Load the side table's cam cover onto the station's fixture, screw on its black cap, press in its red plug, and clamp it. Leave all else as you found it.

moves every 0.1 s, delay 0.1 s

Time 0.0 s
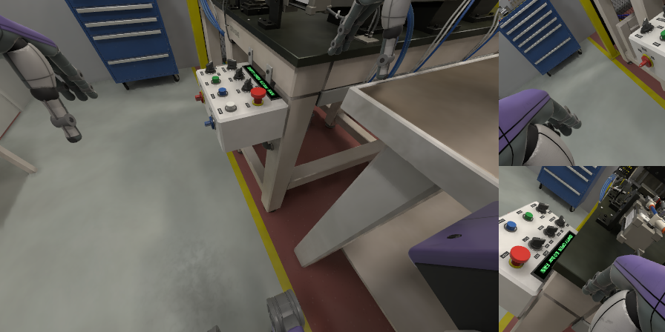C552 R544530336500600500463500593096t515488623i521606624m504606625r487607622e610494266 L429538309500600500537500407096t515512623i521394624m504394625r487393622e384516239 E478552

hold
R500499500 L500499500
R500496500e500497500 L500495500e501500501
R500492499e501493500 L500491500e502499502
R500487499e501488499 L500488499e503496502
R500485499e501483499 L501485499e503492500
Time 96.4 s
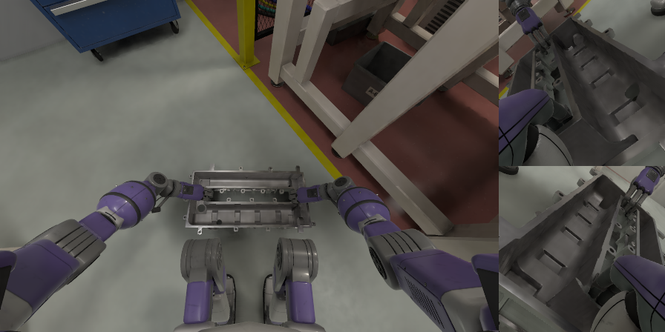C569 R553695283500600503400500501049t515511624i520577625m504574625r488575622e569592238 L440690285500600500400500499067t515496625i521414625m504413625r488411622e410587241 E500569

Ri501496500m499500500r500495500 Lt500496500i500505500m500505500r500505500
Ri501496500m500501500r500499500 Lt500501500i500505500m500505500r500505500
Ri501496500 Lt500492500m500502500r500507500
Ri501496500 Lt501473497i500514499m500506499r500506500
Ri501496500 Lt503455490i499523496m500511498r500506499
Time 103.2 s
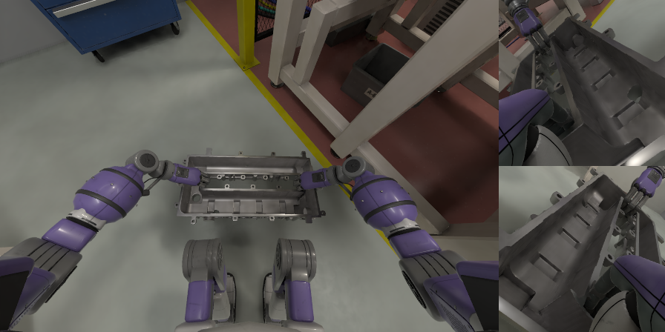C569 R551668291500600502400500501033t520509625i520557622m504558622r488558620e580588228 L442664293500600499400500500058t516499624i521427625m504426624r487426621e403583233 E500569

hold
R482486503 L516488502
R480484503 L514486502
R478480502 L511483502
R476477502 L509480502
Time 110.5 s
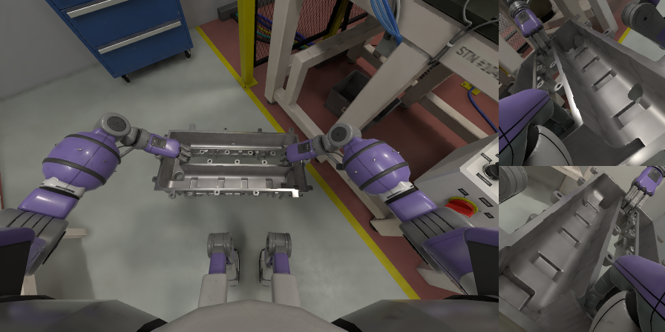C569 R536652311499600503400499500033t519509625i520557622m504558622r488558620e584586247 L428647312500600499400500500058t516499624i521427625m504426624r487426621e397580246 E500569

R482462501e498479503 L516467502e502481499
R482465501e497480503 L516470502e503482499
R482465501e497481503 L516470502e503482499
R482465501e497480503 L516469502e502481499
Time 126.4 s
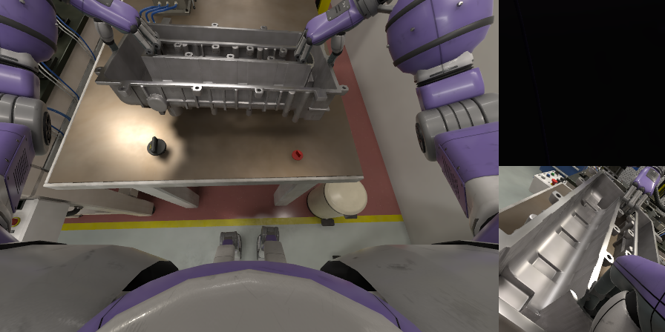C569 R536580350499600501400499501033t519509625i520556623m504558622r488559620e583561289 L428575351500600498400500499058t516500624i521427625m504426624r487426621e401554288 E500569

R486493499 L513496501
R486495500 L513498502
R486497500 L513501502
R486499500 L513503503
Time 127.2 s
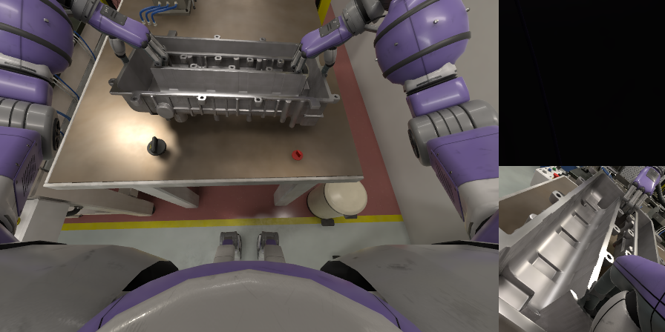C569 R536590352499600501400499501033t519509625i520556623m504558622r488559620e581564288 L428586353500600498400500499058t516500624i521427625m504426624r487426621e402557287 E500569

R485500501 L513503503
R485499501 L514501503
R486499502 L514500503
R486500502 L514499503
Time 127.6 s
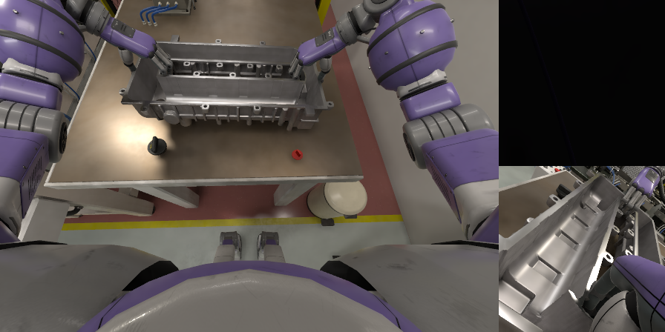C569 R536595354500600502400500501033t519508625i520556622m504557622r488559620e581565288 L428592355501600499400501499058t516500624i520427625m504426623r487426621e403559288 E500569

R486501502 L514501503
R486502502 L515502504
R486502502
hold
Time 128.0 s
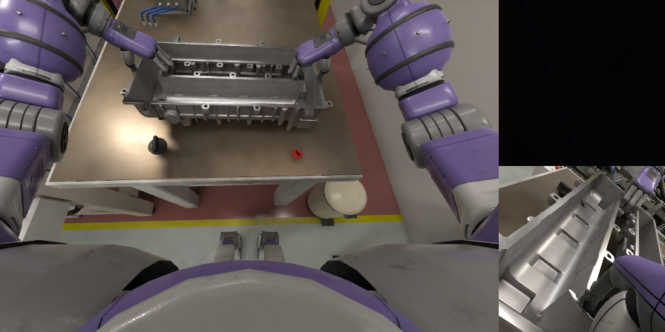C569 R536596355501600503400501501033t519508624i520556622m504557622r488559620e580565290 L428592356500600501400500499058t516500624i520427625m504426623r487426621e404559289 E500569

hold
R492501501t500532495i500493497m500499499 L508501503t501469498i500510498m500504500r500502500
R498501501t500501500i500500501m500500501 L502501502t499500500i500501500m500501500r500501500
R504500501499498501500t500499500i500501500m500501500r500501500 L497501501t500501500i500499500m500499500r500499500
R509499501498498500500t500498500i500501500m500501500r500502500 L491500500t499501500i500499500m500499500r500498500
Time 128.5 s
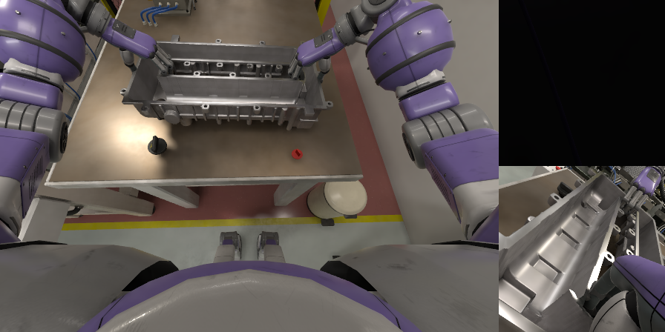C569 R536596354500600503400500500035t519508624i520557623m504558622r488559620e580565289 L427592355501600501400501500060t516500624i521426625m504426624r487425621e403559289 E500569

R510497501498498500500t499498499i500501499m500502499r500503500 L491498500499499501500t500501500i500499500m500498500r500498500
R507496501498498500500t498496499i500500499m500501499r500502500 L493496500t500503500i499500500m500500499r500499500
R505493501t496497499i500509500m500511500r500511500 L496493500t500506500i500491500m500490500r500490500
R503488500t496496500i501518501m500518501r500518500 L497488500t499510499i500480499m500480500r501480499
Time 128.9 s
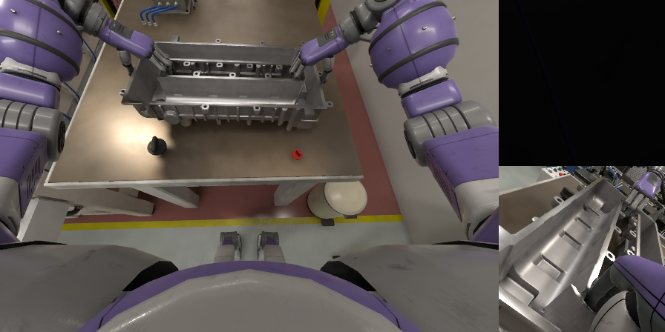C569 R537595354499600500400499497044t521505624i519565624m504564623r487564621e580564290 L426592355501600499400501500068t516503624i521419625m504419624r487419622e403558288 E500569

R502482500t495497501i502524501m501524501r501526499 L498482500i501479499m501477500r501481499
R500479500t498500501i501515501m500514502r500518499 L499479500t500503499i500488499m501488500
R500475500t498503501i501504500m500504501r500505500 L500475500t500498500i500498500m500499500r500497500e494486503
R501472500499501500500t499505500i500496500m500498500r500494501 L500471501500499500500t500494502i500505501m500505501r500505501e490480503
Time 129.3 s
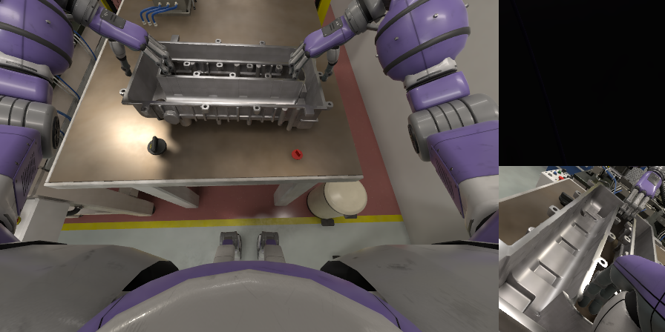C569 R538589354499600500400499497072t516501624i521588625m504588625r488589621e581561291 L425586355500600500400500499096t515512623i521397625m504397625r488399621e402556289 E500569

R503475502498507502500t500510500i500493500m500496500r500490501 L497474502498494499500t500491501i500507501m500506501r500507501e491483501
R505483503496513503500t500514500i500491500m500495500 L495482502497488497500i500506500m500506500
R507489504495517504500t500502500i500496500r500497500 L494488503496484495500i500504500m500505500r500505500
R507494504495518504500t500503500i500495500m500495500r500495500 L493493504496482495500t499496500i500504500m500505500r500504500
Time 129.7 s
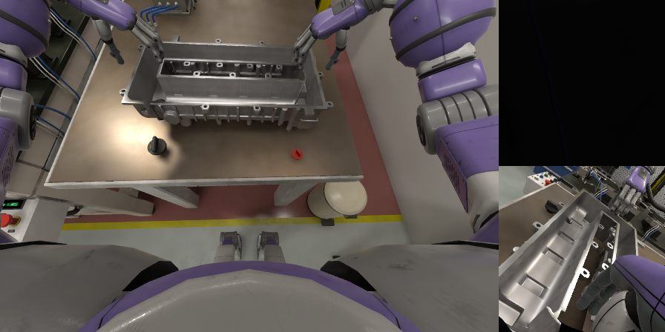C569 R539580355497600497400497507056t515511625i521581625m504584625r488581622e582558292 L424576355502600497400502491084t516503625i521405626m504403625r488405622e399550289 E500569

R507498503495518505500t500503500i500495500m500495500r500495500 L493497504496482495500t500495500i500505500m500505500r500504500
R507498503496517505500t500504500i500495500m500495500r500495500 L493498503496482496500t500495500m500505500r500505500
R507498503495517504500t500504500i500495500m500495500r500495500 L493498503496482496500t500495500i500504500m500505500r500505500
R506498504495518504500t500504500i500495500m500495500r500495500 L493498503496482495500t500495500i500505500m500505500r500505500
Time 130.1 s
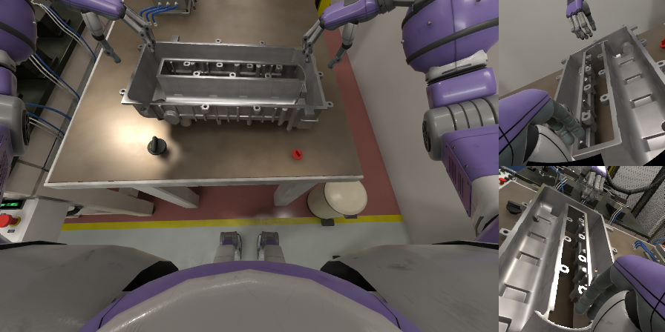C569 R542578356489599492406492533046t515515625i521574625m504577625r488576622e585560289 L421573357510599493407507465073t515497624i521410625m504410625r488410622e396551286 E500569

R506499504495518504500t500505500i500495500m500495500r500495500 L493498503496483495500t500495500i500505500m500505500r500505500
R507498504496518504500t500505500i500495500m500495500r500495500 L492499503495483495500t500496500i500505500m500505500r500505500
R507498503496517504500t500505500i500495500m500495500r500495500 L493498503496482496500t500496500i500505500m500505500r500505500
R507499503495517505500t500505500i500495500m500495500r500495500 L493499503496482496500t500496500i500505500m500505500r500505500
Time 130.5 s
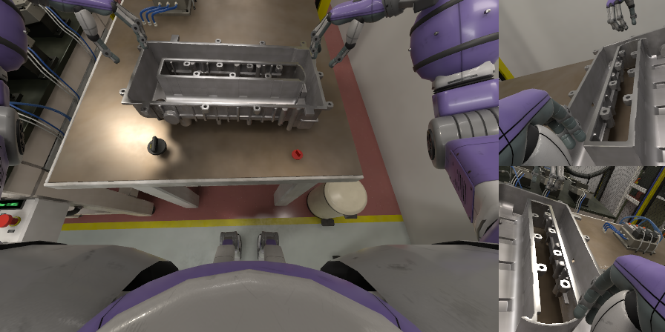C569 R545577357480597489418490557034t515520625i521568625m504571625r488569622e587562285 L419573358519598490419510442061t515492624i521416625m504416625r488417622e393553283 E500569

R507499503495517505500t500505500i500495500m500495500r500495500 L493499503496483495500t500496500i500505500m500505500r500505500
R507499503495517504500t500506500i500495500m500495500r500495500 L493499503495483495500t500496500i500505500m500505500r500505500
R506499503495517504500t500506500i500495500m500495500r500495500 L493499503495482495500t500496500i500505500m500505500r500505500
R507499504494518504500t500506500i500495500m500495500r500495500 L493499503495482495500t500496500i500505500m500505500r500505500
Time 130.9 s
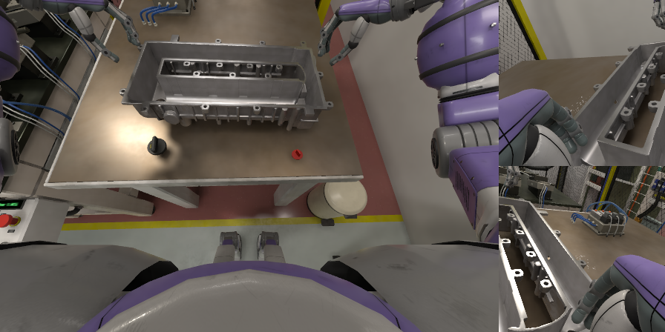C569 R547577358471595488436490576022t515526625i521562625m504565625r488563622e590564282 L416572359528595489438510422050t515487624i521422625m504422625r488423622e391555279 E500569

R507499504494517505500t500505500i500495500m500495500r500495500 L493499503494483495500t500496500i500505500m500505500r500505500
R507500504494517505500t499506500i500494500m500495500r500495500 L493499504494483495500t500496500i500505500m500505500r500505500
R506500504493517505500t499506500i500494500m500495500r500495500 L493500504494483495500t500495500i500505500m500505500r500505500
R506500504492516505500t500506500i500495500m500495500r500495500 L493500503493484495500t500495500i500505500m500505500r500505500
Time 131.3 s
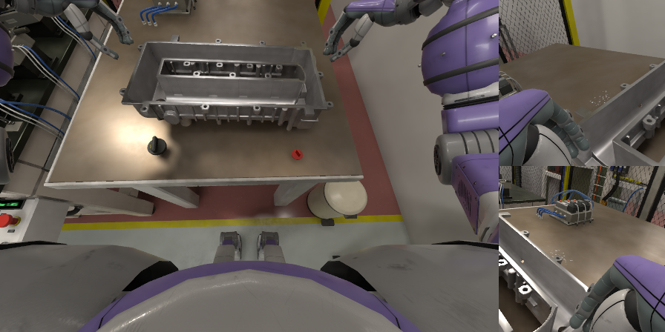C569 R550576360461591488458494590009t515533625i521556626m504558625r488557622e591565279 L414572361538592490460506408039t515482624i521429625m504429625r488429622e389555276 E500569

R506500504492516505500t500506500m500495500r500496500 L494500503493484495500t500495500i501505500m500505500r500505500
R506501504492516505500t500506500m500495500 L494500504492484494500t500495500i501505500m500505500r500505500
R505501504492515506500t500507498i500496498m500498499 L493501504492485494500t500495500i500505500m500505500r500505500
R505501504491515506500t501511496i499493497m500497498 L493501504491485494500t500495500i500505500m500505500r500505500
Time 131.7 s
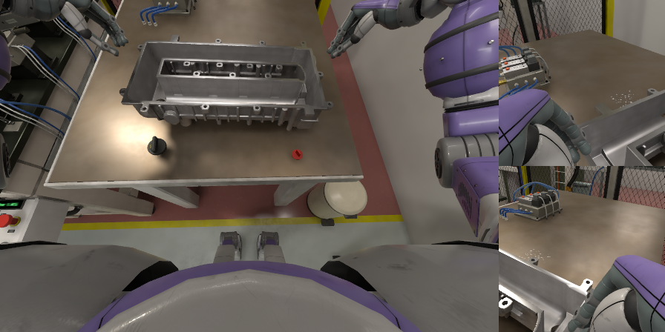C569 R552576362452587488481503598000t515540625i521552626m504552626r488552622e592566278 L411572362548587490484498401027t515476624i521435625m504435625r488436622e388556274 E500569

R505502505490515506500t501509497i499494498m500498499 L494501503491485493500t500495500i500505500m500505500r500505500
R506501505490514507500t501504499i500497499m500499500 L494501504490485493500t500495500i500506500m500505500r500505500
R505502505490513507500 L494502504490486493500t500495500i500506500m500505500r500505500
R505502505489513507500t501503499 L494502504490487492500t500495500i500506500m500505500r500505500
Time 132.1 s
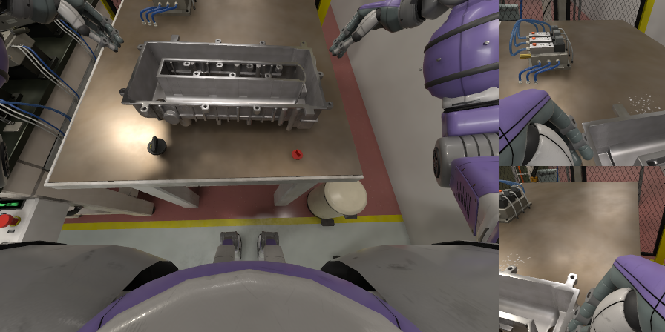C569 R554577364441580488501516599000t514542624i521552626m504551625r488551622e591566278 L409572364558581490505485401014t515470625i521441626m504441625r488442622e388555275 E500569

R504503505488513508500 L494503504489487491500t499495500i500506500m500505500r500505500
R504502505489513508500t501504499 L495503504489488491500t499495500m500505500r500504500
R504503505489511508500 L495503504489489491500t500494500
R504504506488511509500 L495504504488489491500t500494500
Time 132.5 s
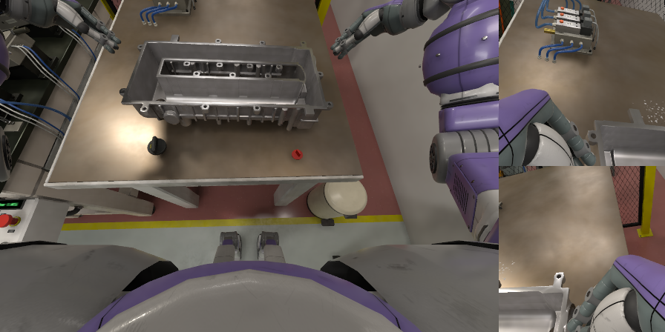C569 R555577366430570488517533593000t514542624i522551626m504551625r488551622e590566280 L407573365570571490520468407002t515464625i521448626m504448626r488448622e389554277 E500569

R504504506488511510500 L495504505488489491500t500494500
R504503506488510510500 L495504504488490491500t500495498i500503498m500501499
R503504505488510509500 L496504504488490490500t501493497i499505498m500502499
R503505505487510509500 L496504504488490490500
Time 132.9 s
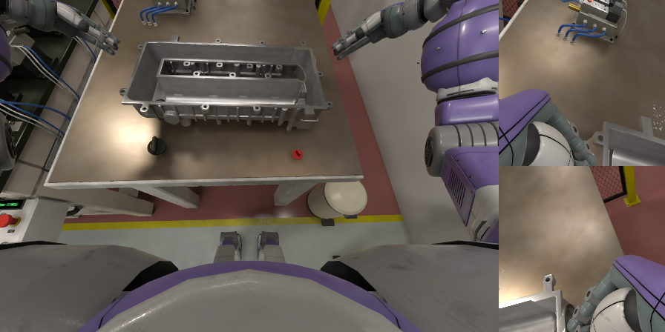C569 R556578368419557488524551582000t515542625i522551626m504551625r488551622e588565283 L405574367580559491528449418000t515459625i521449626m504450625r488449622e392552281 E500569

R503505505487510510500 L496505504488489490500t501496499i499503499m500501500
R503506505488510510500 L496506504488490490500
R501510505488510509500 L497510504488490490500
R500513505488510509500 L498513503489490491500i500503499
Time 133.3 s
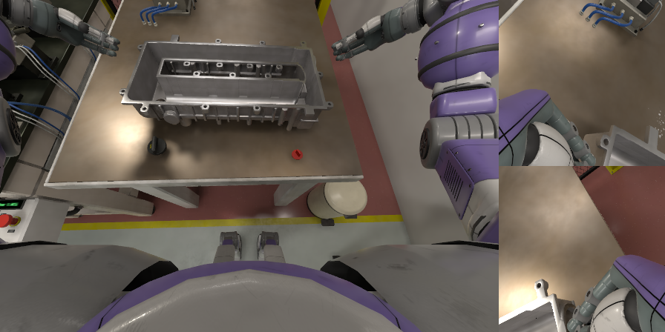C569 R557580370410543491527569567000t515542625i522551626m504551625r488551622e586564286 L404576369589544494530431434000t515459624i521449626m504450625r488449622e394549286 E500569

R497521504491508507500 L502521503491492493500
R493528502494506505500 L505528502493494494500
R490533501t501503498 L509532501
R491531500499501501500 L509532500
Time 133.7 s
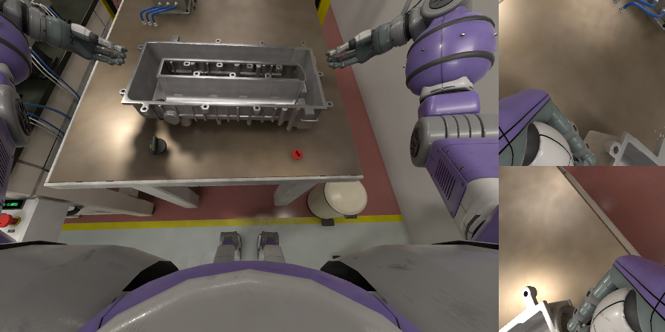C569 R556588372405532497525580554000t515542625i522551626m504551625r488551622e582566286 L405584370594533500528420447000t515459624i521449626m504450625r488449622e398549289 E500569

R491528499 L508529500
R492525500 L508525500
R493520500500500499500 L506519500
R496514500 L504514500
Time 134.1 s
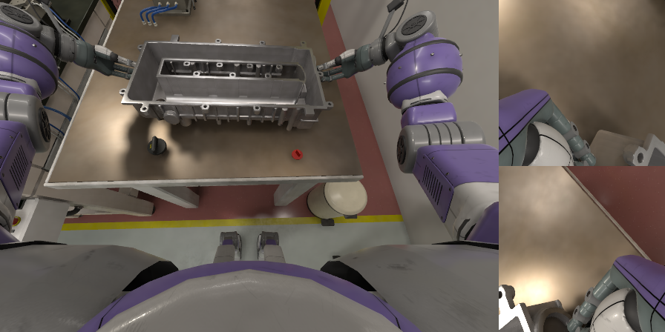C569 R552600372405531498525581553000t515542624i522551626m504551625r488551622e579570286 L408595370595532500528419448000t515459624i521449626m504450625r488449622e401554289 E500569

R498507500 L502508500
Rt501504499
L500500500
Rt501505499
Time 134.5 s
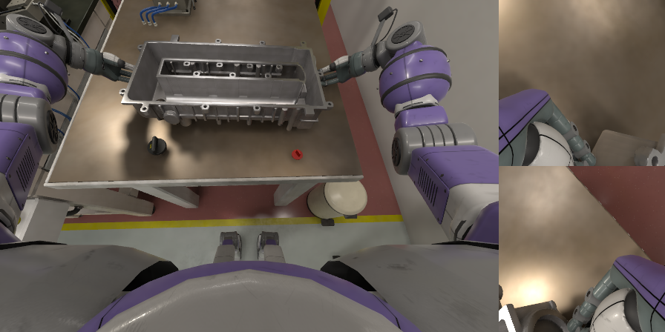C569 R551604372405532498526581553000t515542624i522551626m504551625r488551622e578571285 L409600370595533500528419448000t515459624i521449626m504450625r488449622e402555289 E500569

E500498
E502481
Rt501504499 E506453
E509425
E511412
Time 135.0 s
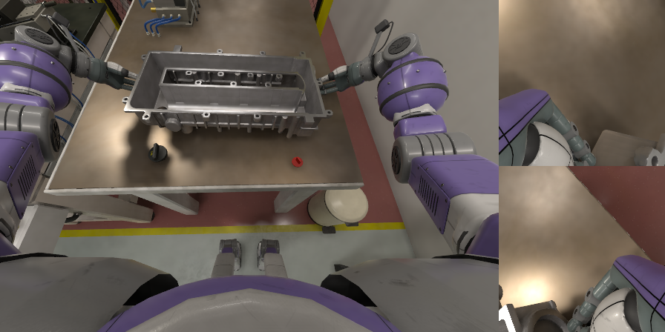C565 R552605371405532498526581553000t515542624i522551626m504551625r488551622e578572284 L410600370595533499528419448000t515459624i521449626m504450625r488449622e402556288 E500565

E509423
E506450
hold
hold
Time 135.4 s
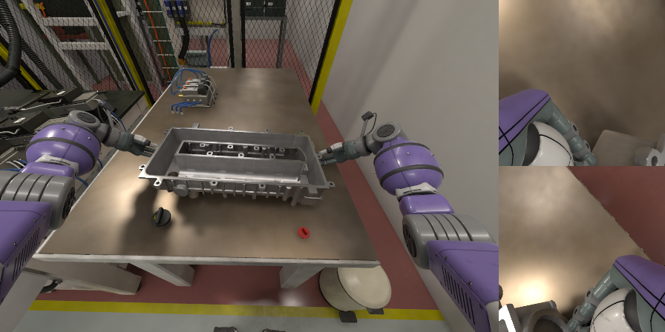C546 R557611363405532502528581552000t515542624i522551626m504551625r488551622e580577275 L416606368594533496526419447000t515459624i521449626m504450625r488449622e404562287 E503546

hold
hold
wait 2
R499500500 L501500500
R497500500t500503499 L504500500
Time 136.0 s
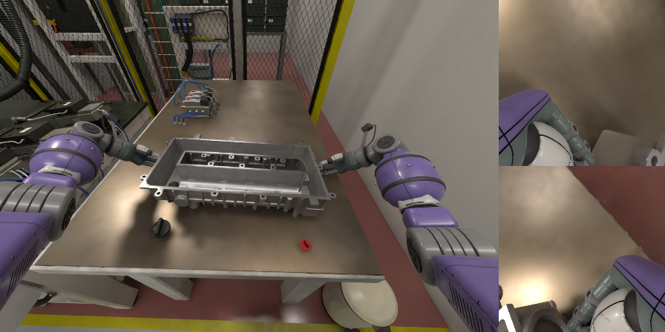C545 R557611363405532502528581551000t515542624i522551626m504551625r488551622e580578275 L416607368594533496525419447000t515459624i521449626m504450625r488449622e404563287 E503545

R494500500 L506500500
R493500500 L507501499
R491500500t501504499 L507501499
R489501500t502508497i499494498m500498499 L506500500t501497499i500503499
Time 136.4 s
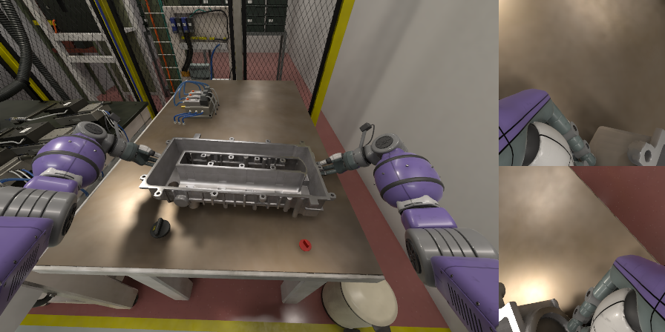C545 R556611363405532503529581551000t514543624i522551626m504551625r488551622e580578274 L419607368594533496526419447000t515459624i521449626m504450625r488449622e404565286 E503545

R487501500t502512495i499491497m501496498 L507501500t501494498i500505498m500502499
R484502501 L509501501t502490496i499508497m500503498
R483502501i499491496 L511502501t502489495i499509496m500504497
R481501501m500496498 L512503501m500504498
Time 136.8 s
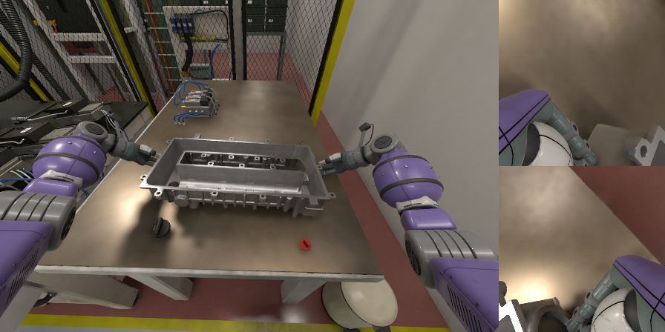C544 R555611363406533503530581551000t513546622i522551626m505552625r488551622e580579274 L419606368594533496526420447000t513455623i521448626m504450625r488449622e403566285 E503545

R480501502 L513504501
Rt503510496i498490496
R479501501 L514503501t503490497i499509497
R478501501
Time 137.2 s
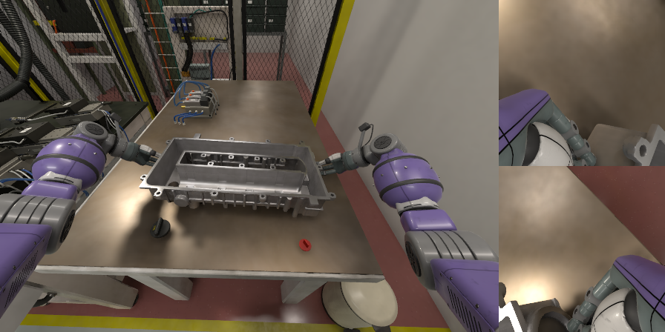C544 R555611363406533504531581551000t513546622i521551625m504552625r488551622e580579274 L419606368594534497527420447000t513455622i521449625m504450625r488449622e403567284 E503545

hold
hold
L515504501
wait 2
R478499501 L515502501
R478493502 L515496501
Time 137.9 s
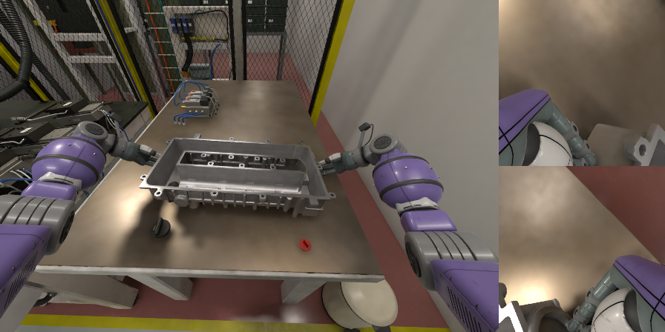C544 R555611363406533505531580551000t513546622i521551626m504552625r488551622e580580274 L419606367594534497527420447000t514454622i521448626m504450625r488449622e403567283 E503545

R478488502t504510497 L515490500
R478485503502497503500 L515487501502502498500
R479485503504497503500 L515487502504502498500
R481485503507497503500 L515490502505502497500i499514495
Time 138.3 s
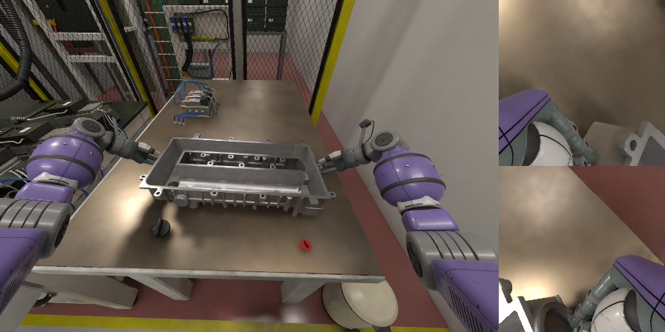C545 R555608363406534505531580550000t514551621i520560628m504553626r488551622e580579273 L420603367594535498528420447000t514452622i521444627m504449625r488449622e402568282 E503545

R481485503508497503500 L516490503507503497500
R481484504509497503500 L516490503509503497500
R481483504510497503500 L516491503509503497500
R480483504510497504500 L517492504508503497500
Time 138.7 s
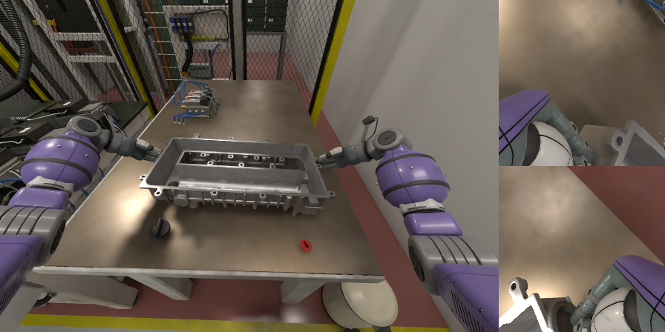C545 R555604364407535508533575557000t515552621i520561628m504553626r488551622e581580271 L420600368594535501529425440000t515451622i520443627m504449625r488449622e400569279 E503545

R480484504508497504500 L517492504508503497500
R480487504507496504500 L517494503507503496500
R481489503 L517495502
hold
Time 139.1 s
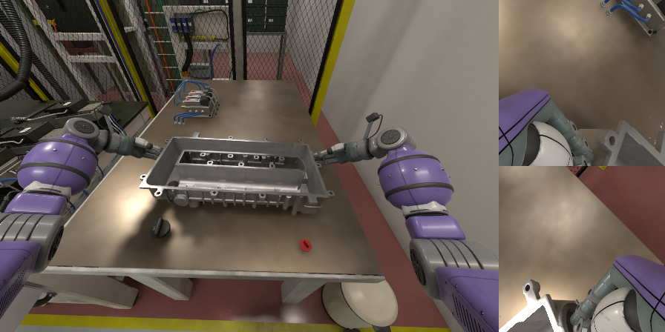C545 R555600365407534511533570564000t515552621i520561628m504553626r488551622e581581270 L419598369594534505529430434000t515451622i520443627m504449625r488449622e400571277 E503545

R481494501503497504500
L518498501
hold
hold
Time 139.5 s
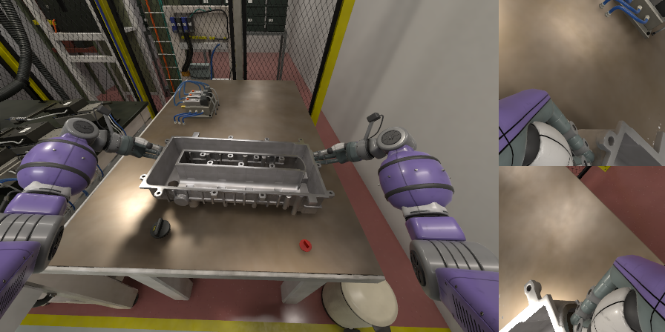C545 R555600365406534511533569564000t515552621i520561628m504553626r488551622e581582270 L419598369594534505528431434000t515451622i520443627m503449625r488449622e400571277 E503545

R481496501 L518500501
R481498501 L517502501
R485498501 L514502500
R490497500 L509500500
R500496499 L500499500501503498500
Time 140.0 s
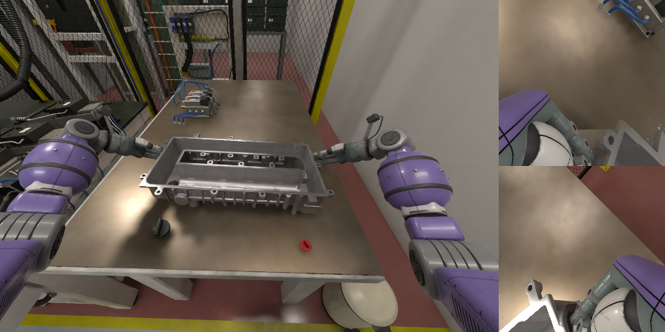C545 R555600366406533511532569565000t516552621i520561628m504553625r488551622e581582270 L419598369594533505528431433000t515451622i521443627m504450625r488449622e400571277 E503545

R509497500 L491499500
R517499501502498500500 L483499501502501500500
R519498502504500497500 L481498502503500502500
R508493504507502493500 L490495505506499505500
